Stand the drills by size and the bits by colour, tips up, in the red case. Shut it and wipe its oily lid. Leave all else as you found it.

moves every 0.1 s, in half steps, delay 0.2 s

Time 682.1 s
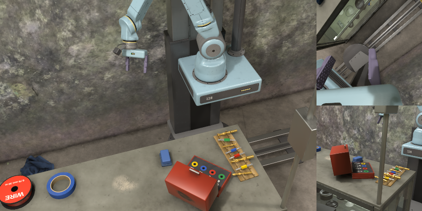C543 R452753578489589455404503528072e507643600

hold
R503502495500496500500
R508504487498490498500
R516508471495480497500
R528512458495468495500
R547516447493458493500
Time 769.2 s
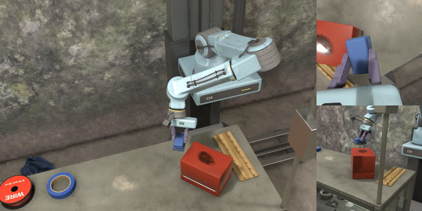C543 R505771487484587453405500532034e590695522

R530524486500522500500
R513520494500510500500
R504516497
hold
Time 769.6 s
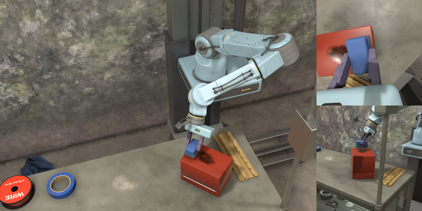C543 R514775483474587458415500553034e600699526

hold
hold
R500500500
R500504500
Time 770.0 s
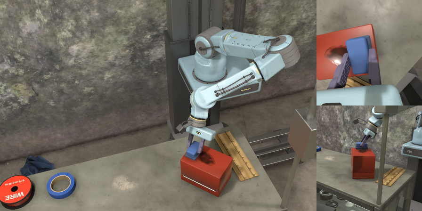C543 R515776482473587458415500553034e600699526

R504506497
R513504494
R528506486
R547506475
R560506467
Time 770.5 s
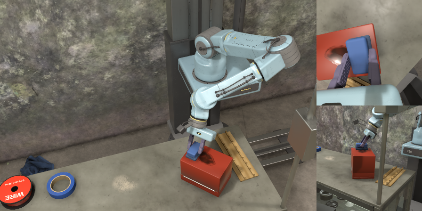C543 R516777482473587458415500553034e601700527

R566506466
R566506466
R564506467
R555506472
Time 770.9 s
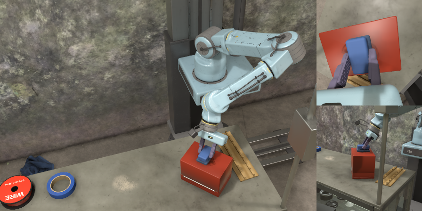C543 R529777475473587458415500553034e608699533

R540506480
hold
R496506501
R475506512
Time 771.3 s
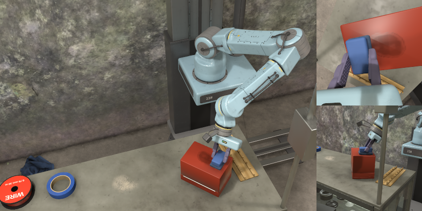C543 R538777470473587458415500553034e612700536

R451506523
R437506529
R436506529
R434506532
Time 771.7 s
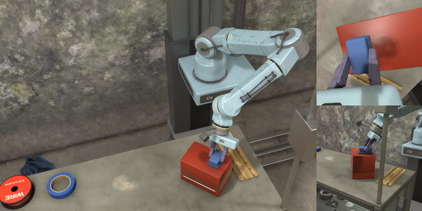C543 R531777473474587458415500553034e607698532

R434506532
R445506528
R462506520
R483506508
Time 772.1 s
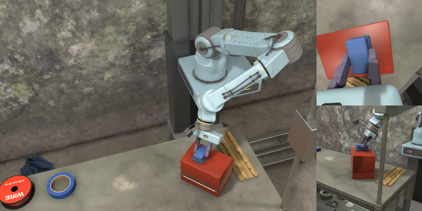C543 R518777480474587458415500553034e599697527

R502506498
R524506486
R547506473
R560506467
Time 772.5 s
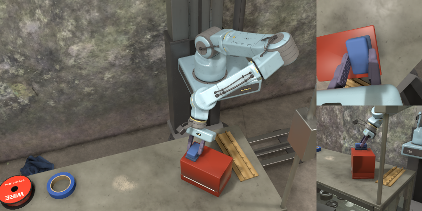C543 R516777481473587458415500553034e599697527

R564506465
R564506467
R564506467
R554506470
